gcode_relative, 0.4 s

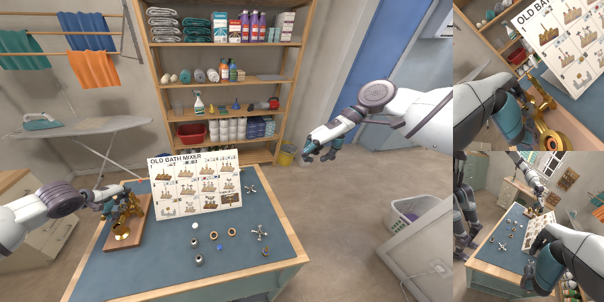R 487 -419 346, -1 -1 -100, 14 99 -1, 14, tips 24 34 133, 26 82 135, 8 54 93. L 591 365 108, -1 0 -100, -97 25 1, 28, tips 25 -25 134, 25 -91 135, 9 -55 91. Base. Camera 125 -16 706, 79 -15 -59, -18 -98 0

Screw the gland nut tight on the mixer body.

T1 G91 G1 X0.0 Y0.0 Z0.0 A0.0 B0.0 C0.0 S14.0
T2 G91 G1 X0.6 Y0.7 Z0.1 A0.0 B0.0 C12.8 S27.4
